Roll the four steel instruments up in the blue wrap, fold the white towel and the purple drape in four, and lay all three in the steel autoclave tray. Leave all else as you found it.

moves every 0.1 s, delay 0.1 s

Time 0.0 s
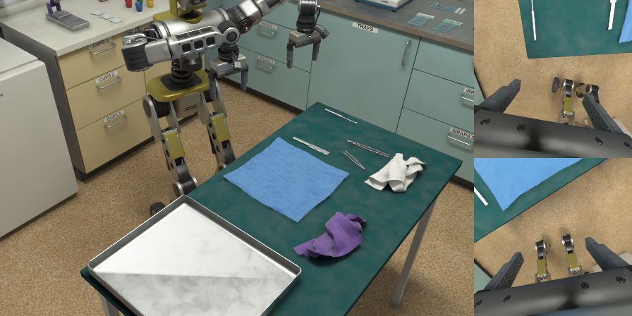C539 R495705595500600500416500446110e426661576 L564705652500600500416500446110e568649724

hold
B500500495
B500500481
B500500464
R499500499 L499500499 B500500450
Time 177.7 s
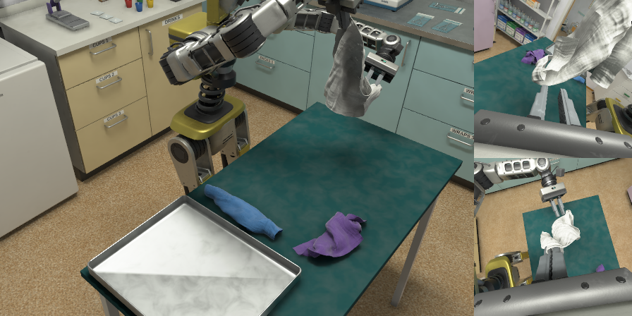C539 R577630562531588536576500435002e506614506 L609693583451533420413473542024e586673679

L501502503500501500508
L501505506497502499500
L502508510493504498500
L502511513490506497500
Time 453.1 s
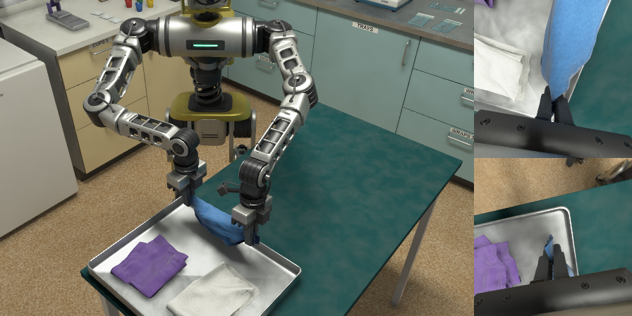C539 R468738493499600500563500577005e406680530 L511738456498599487563511577006e544663525

R500512499 L499511499499499500500
R499512499500499499500 L499511499e495504500
R499511499 L500511499499500500500e495502500
R498509498 L499510499499500500500e496506500
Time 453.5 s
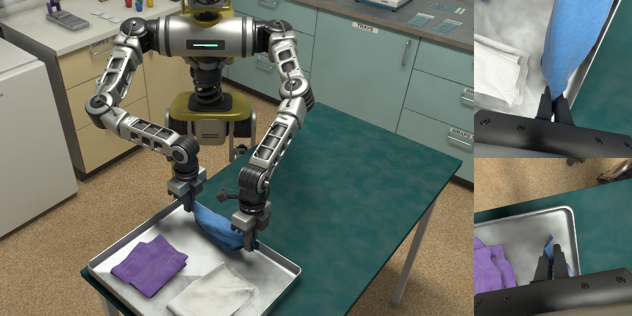C539 R467743493500600501563500578005e407682531 L511743456498599486562512577006e542665525

R498508498 L498508498499499500500e496507501
R497507497 L498506498499499500500e495504500
R497505496 L498505498499500500500
R497504497 L498505498
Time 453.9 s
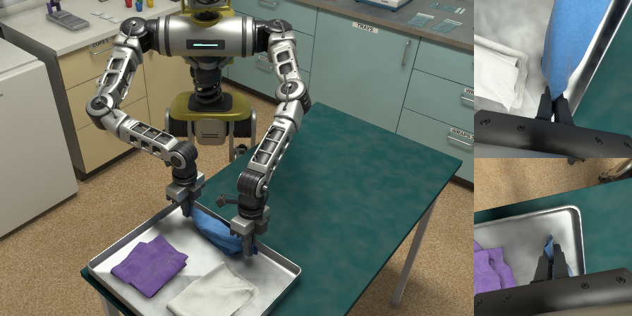C539 R466746491500600501563500578005e407683532 L510746455499599485562513578006e540668525

R497504497 L498505497499500500500
R497505496501500499500 L497504497
R497504496 L497504497499500500500
R497503496 L497504497499500500500
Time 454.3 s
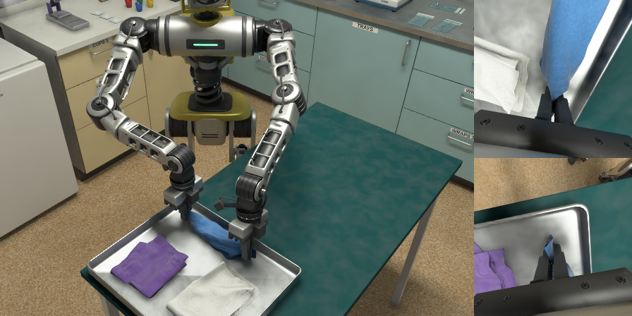C539 R465748490501600502563498578005e407684532 L509748454499599483562514577006e537670525

R497503496 L498503497
R497503496500499500500 L498503497
R496503496 L498503498500499500500
R496503496501499499500 L498502498
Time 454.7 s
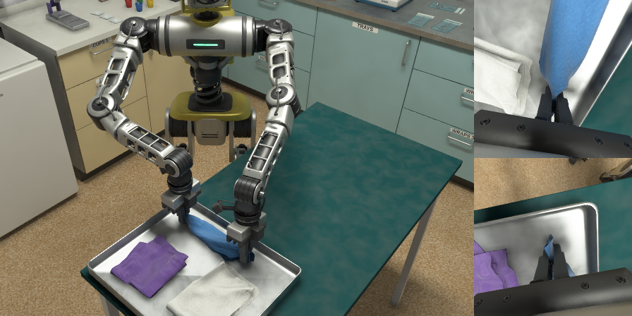C539 R463750488501600502562498579005e407684532 L508750452499599483561514578006e533672525

R497503496 L497502497
R497502496 L497503496
R497502497 L497503496499499501500
R497502497500499500500 L498502497
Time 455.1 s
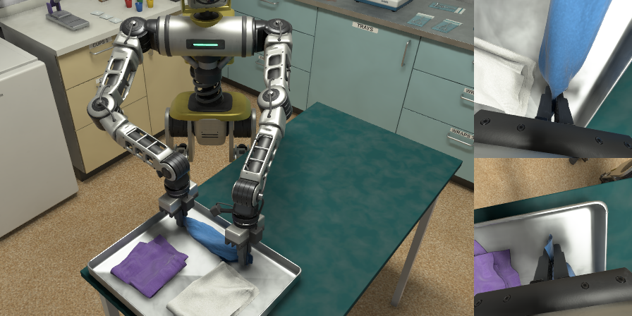C539 R462751486502600502562497579005e408684532 L507751451498598483561515578006e527674526

R498502498 L499502499
R499501499
hold
hold
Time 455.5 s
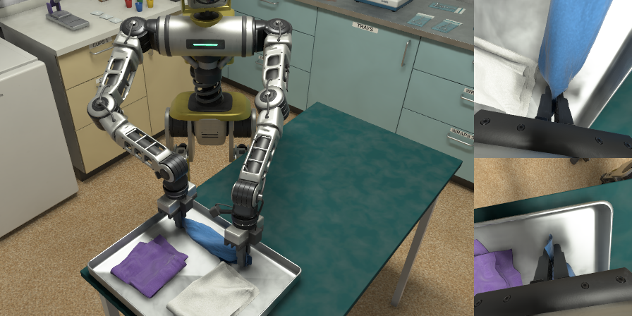C539 R461751486502600503561497579005e408684532 L507751451498598482560515578006e526675526

hold
R500501500500500500510 L500501500501500499510
R500501500500500500518 L500500500501500499513
L500500500500500500500
R500499499500500500511 L501500500500500500510
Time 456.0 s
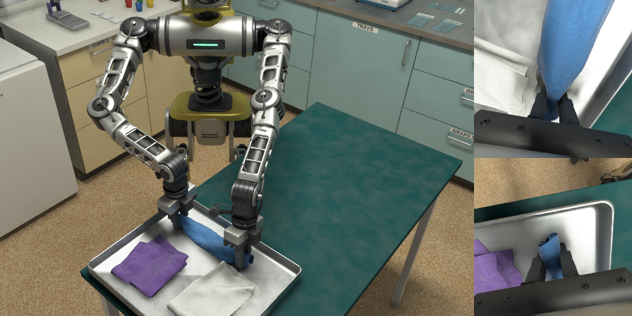C539 R461751486502600503561497579023e408684532 L506751451499599483561514578019e524675527

hold
R500499500500501499511 L501500500500500500510
hold
R501500500500500500511 L501500500500500500510
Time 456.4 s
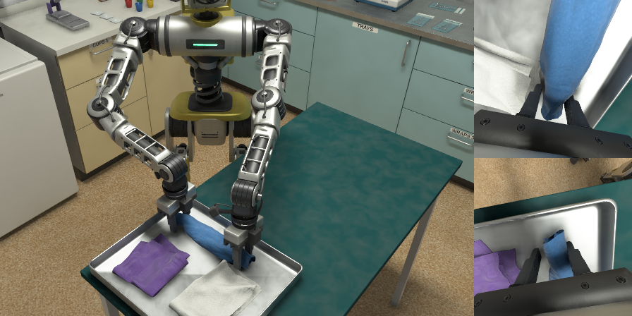C539 R461751486503600502562496579045e407684532 L506751451499599483560514578038e525675527

hold
L501500500
R500498500 L501499500
R500496500 L500497500
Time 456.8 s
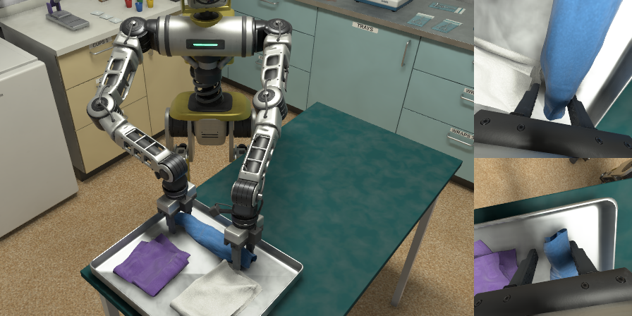C539 R461751486502600502561497579056e407684532 L507750451499599484560514579048e526674526

R500493500 L499493501
R499489500 L500489501
R499487500 L500488500
R500487500 L500488501
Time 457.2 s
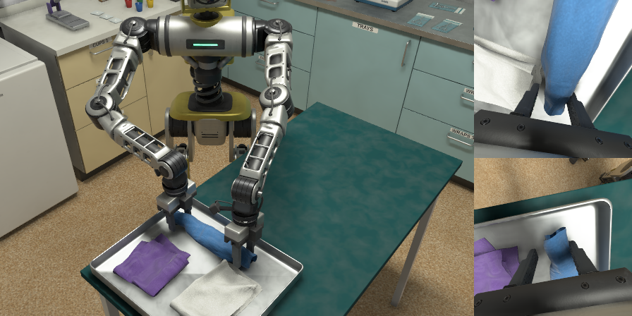C539 R461747486502600502561497579056e406682531 L507747451499599483560514579048e531671525

R500488500 L499488501
R500487500 L501487501
R500486501 L500486503
R500484502 L501484504
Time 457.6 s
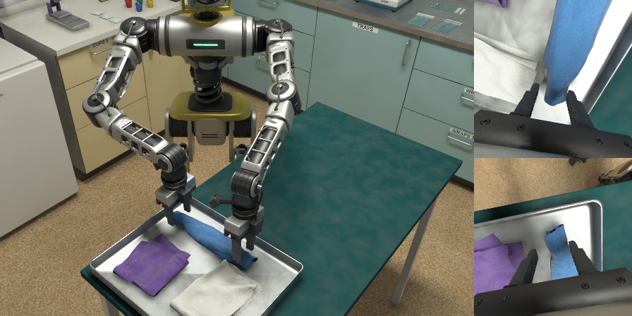C539 R461741486502600502561497579056e405680531 L507741452499599483560514578048e536666524

R500483502 L500484504
R500483502 L500483504
R499484502 L501483504e511485500
R499485502 L501485504e507485499
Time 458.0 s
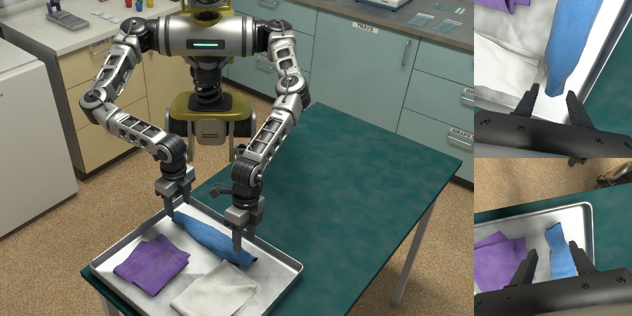C539 R461734487502600502561497579056e403677530 L507734454499599483560514578048e542660524

R500491502 L500491503e504490500
L500497501e501497500
R500501500 Le500501500
hold
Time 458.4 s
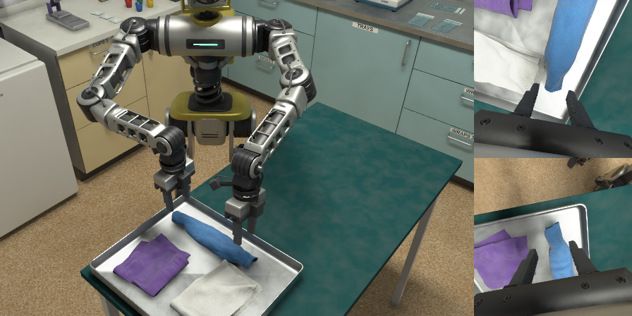C539 R461731487502600502561497579056e403676530 L507731455499599483560514578048e543658524

R499498500500500500505 L500498502500500499507
R496488504 L503488510501500499500
R492478509500500501505 L507478519502499500507
R490473511499500501500 L509473523502499500500
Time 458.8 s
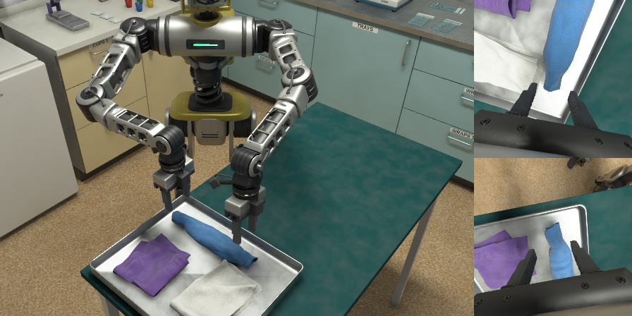C539 R460727488502600502561497579066e400674530 L508727457500599484560513579063e549653525

R490473511499500501504 L509474524503499500507
R489476511499500501500 L509476524503499500500
R488478511499500501500 L510477525503499500500
R486481514 L512480528503498500500
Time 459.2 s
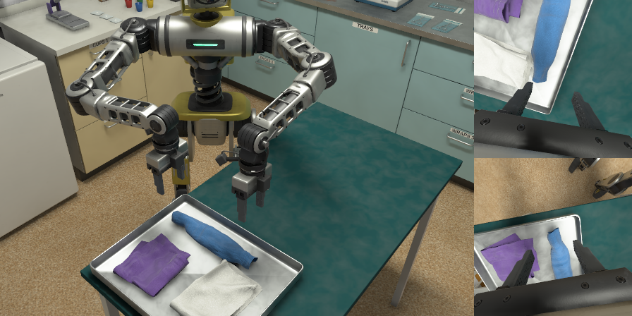C539 R455716493501600500561499579070e393669532 L513716468500599488559510580070e560645529

R484483516500500500504 L513484531503498500504e525486514
R482486517 L514487533503498500500e525486516
R480489518e478489510 L515489534504498500500e525489517
R480489519501500501500e478487511 L515489534504499500500e524492518
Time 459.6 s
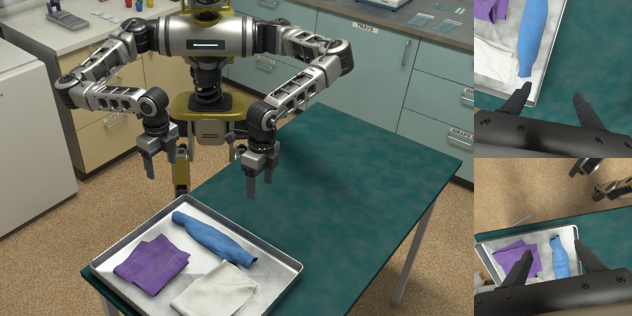C539 R448709501501600500561500579074e384666536 L519709482500600491557507582074e572639536

R481489518501500501504 L515489534503499500504e524493519
R481489518 L515489534503498500500e523494520
R480489518 L515489534504498500500e522495521
R480489519 L515489534504498500500e521498521
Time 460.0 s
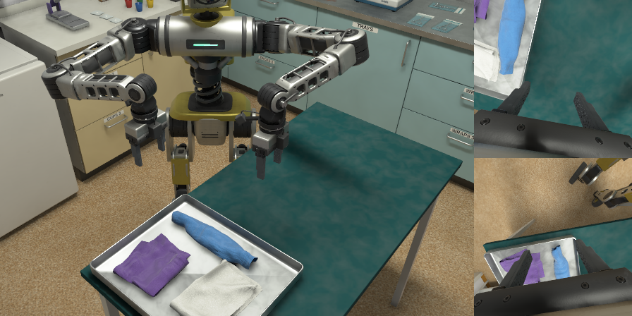C539 R439704509500600500561500579078e375663542 L526704497500600496555503584078e583637545

R482489517 L514490532503498500500e519498521
R490494510 L509494520
R497499503500500500503 L503498506501500500503
hold
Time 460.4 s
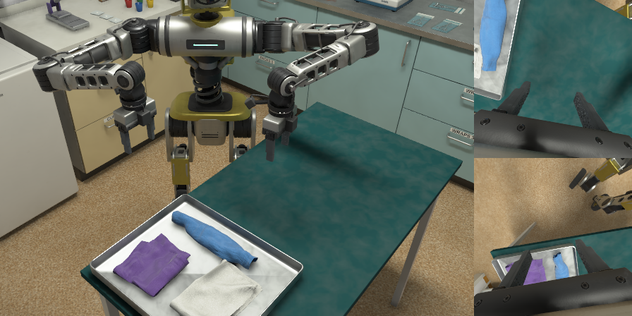C539 R433700515500600500561500579078e370661546 L531700509500600499553501585078e588636551

hold
hold
hold
R500500500
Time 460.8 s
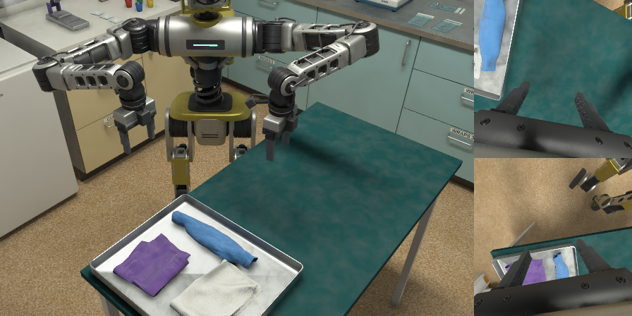C539 R433700515500600500561500579081e370661546 L531700508500600500553500585081e588636551

hold
hold
hold
hold
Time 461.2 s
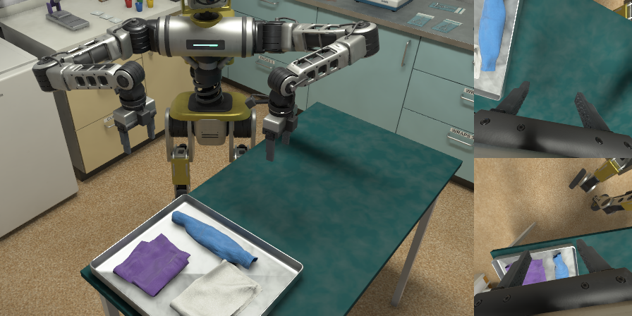C539 R433700515500600500561500579081e370661546 L531700508500600500553500585081e588636551

hold
hold
hold
hold
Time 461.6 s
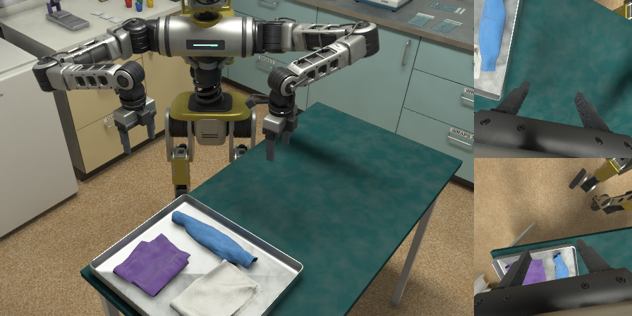C539 R433700515500600500561500579081e370661546 L531700508500600500553500585081e588636551

done
